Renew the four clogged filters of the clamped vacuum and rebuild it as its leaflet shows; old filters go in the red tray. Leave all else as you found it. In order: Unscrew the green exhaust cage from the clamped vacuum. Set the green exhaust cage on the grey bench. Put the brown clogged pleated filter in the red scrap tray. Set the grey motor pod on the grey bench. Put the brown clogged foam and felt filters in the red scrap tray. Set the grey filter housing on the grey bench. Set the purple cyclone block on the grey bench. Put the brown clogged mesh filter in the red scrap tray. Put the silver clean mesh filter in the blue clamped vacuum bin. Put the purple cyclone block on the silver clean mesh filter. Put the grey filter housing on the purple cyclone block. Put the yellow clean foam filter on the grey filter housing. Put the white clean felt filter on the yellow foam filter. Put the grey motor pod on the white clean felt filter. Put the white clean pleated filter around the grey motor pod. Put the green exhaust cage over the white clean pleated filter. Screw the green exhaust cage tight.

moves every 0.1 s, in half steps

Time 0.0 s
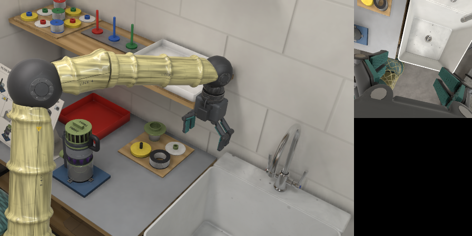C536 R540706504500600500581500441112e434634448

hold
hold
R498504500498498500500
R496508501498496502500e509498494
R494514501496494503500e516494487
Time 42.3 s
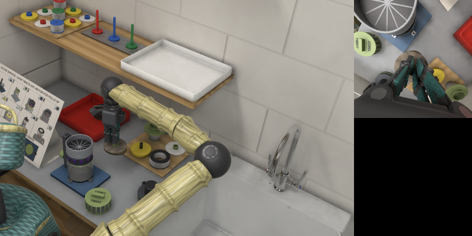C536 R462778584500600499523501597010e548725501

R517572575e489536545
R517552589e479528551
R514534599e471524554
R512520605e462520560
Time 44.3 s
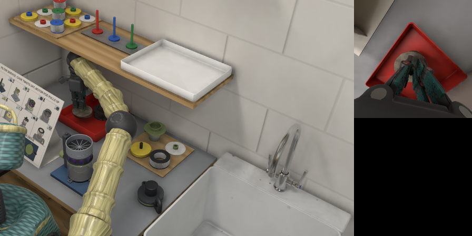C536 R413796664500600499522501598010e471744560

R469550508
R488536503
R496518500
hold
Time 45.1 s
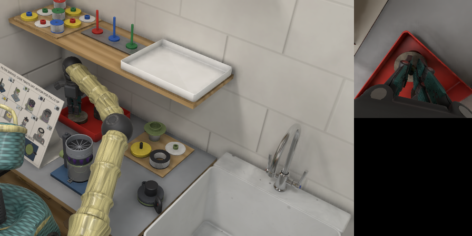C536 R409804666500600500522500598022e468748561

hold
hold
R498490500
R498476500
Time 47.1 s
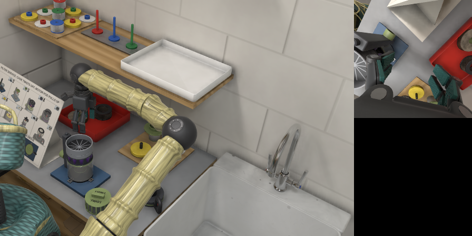C536 R431773603500600501522499597094e522720526

R506442442498500500513e518470463
R503464424e527476460
R502482410498502500509e533482456
R500498400e537488454
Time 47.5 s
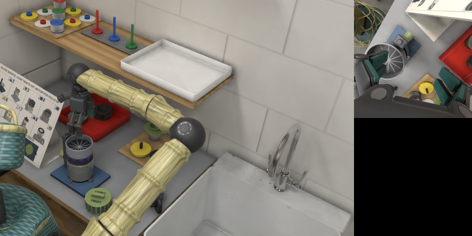C536 R431766585500600501523499597112e528715517

R498510406e535492458
R499518420e528496466
R499518444e519500479
R500514474
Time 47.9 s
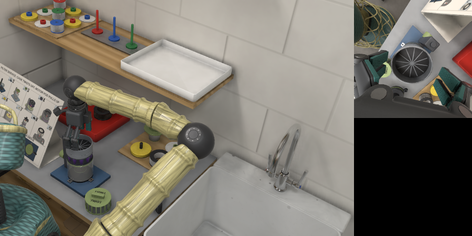C536 R431770570500600501523499597112e534713509

R498510496
R498504502
hold
hold
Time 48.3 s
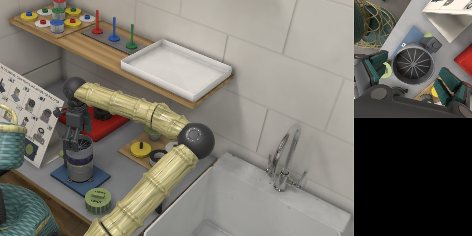C536 R431770570500600500523500597112e534714509

R500518502
R500536502
R500538502
R500530500e505518508
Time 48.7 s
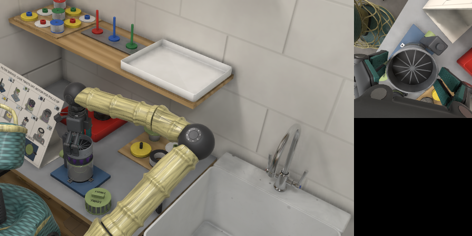C536 R431776570500600500523500597112e535715510

R500518498
R500506500
hold
R498498500500500500481
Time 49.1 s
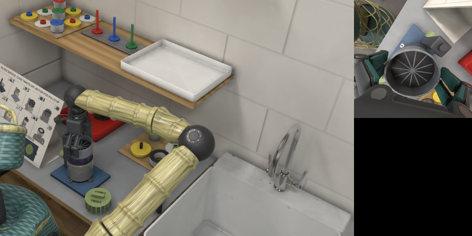C536 R431779570500600500523500597112e535717511

hold
hold
hold
R500496500
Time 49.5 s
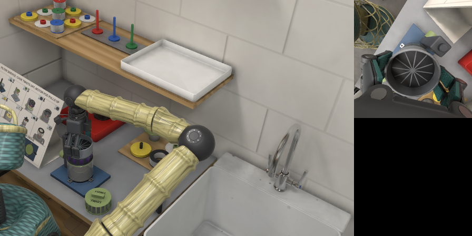C536 R431779570500600500523500597100e535717511

R500476500500500500492
R504456500500498500500
R532462496500494500500e522500475
R566480494500488500500e546520463
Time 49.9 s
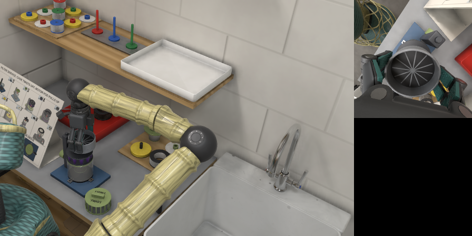C536 R434772570500600500521500598099e537716508

R591496494500486500500e559532452
R595508490498484500500e561538448
R589526487498484500500e559542448
R581544483500484498500e555544451
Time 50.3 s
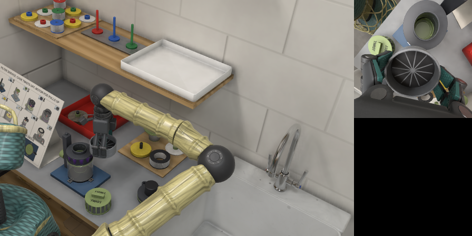C536 R454774568499600500509500600099e551724496

R567562478500484498500e551550459
R552576475500484498500e546554465
R542584473500484500500e538554468
R534588470498484500500e536552470
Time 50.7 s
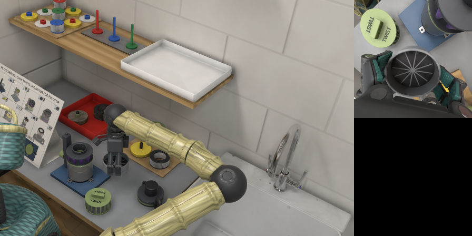C536 R468793561500600500495500600099e561736487

R530586466500484500500e532550470
R526584468500486500500e530548470
R520572475500488500500e521540479
R511558485500490500500e515532489
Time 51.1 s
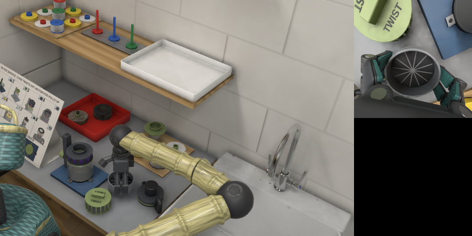C536 R473811555500600500484500599099e567746482

R504536492
R500516496
R498504500
R498504500
hold
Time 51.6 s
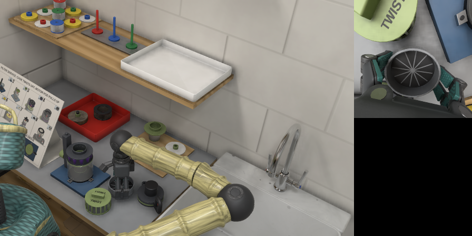C536 R474814555500600501483499599099e568749481

hold
R500504500498500500512
hold
hold
hold
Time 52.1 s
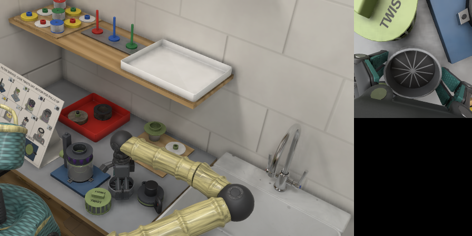C536 R474815555500600500483500599112e568749481

R498494500
R498486500
R500474500
R500464500
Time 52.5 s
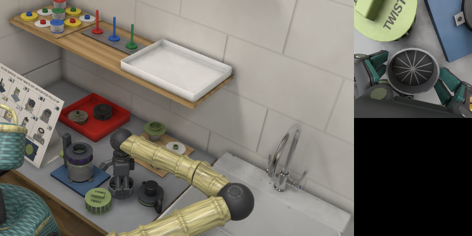C536 R474811555500600500483500599112e568747481

R490454507500504500500e490478507
R473444520500510500500e480470527
R458436529500516500500e467460542
R448432535500518498500e459450550
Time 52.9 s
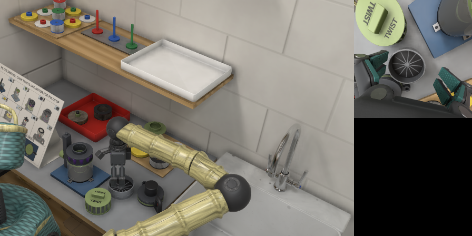C536 R469799558500600500490500600112e564741485

R442428536500518498492e453446553
R438430536500518500500e451448551
R434432532500518500481e447446549
R428436526500518500500e445446547
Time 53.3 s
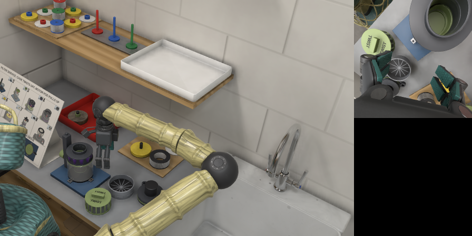C536 R455784566500600500505500600094e553729497

R421444521502520500488e443450545
R413454515502518500500e439452544
R419470507500516500493e441458540
R432486504500514500500e452468533
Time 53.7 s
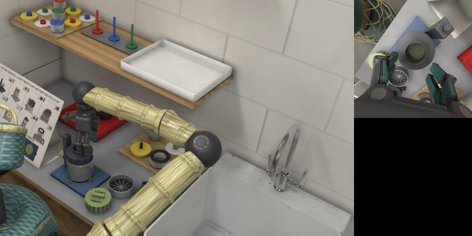C536 R437773569501600500518500598075e539718507

R454498503502510502500e469484522
R480506501
R498508500
hold
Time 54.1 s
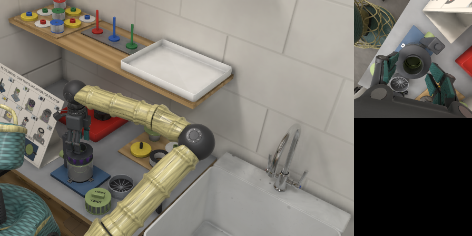C536 R431774570500600500523500597075e535716510

hold
hold
R502512500
R504524502
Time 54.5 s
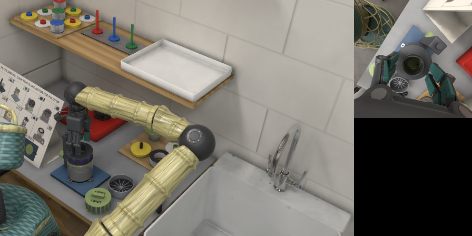C536 R431775570500600500523500597075e535716510

R502524502
R500516500
hold
hold
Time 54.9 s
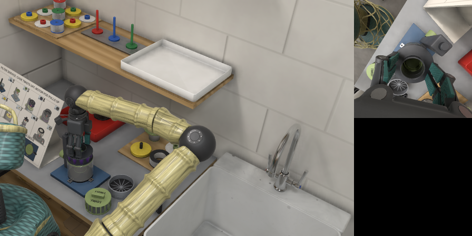C536 R432779570500600500523500597076e536717510

R500500500500500500471
hold
hold
hold
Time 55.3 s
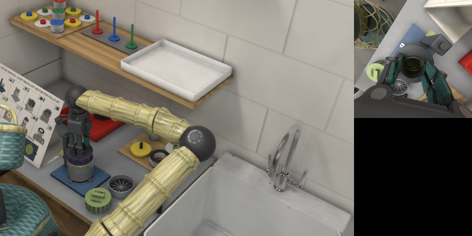C536 R432779570499600500523500597053e536717510

R498496500
R498476500500500498492e496494500
R504456496e498488492
R527462478e522494467
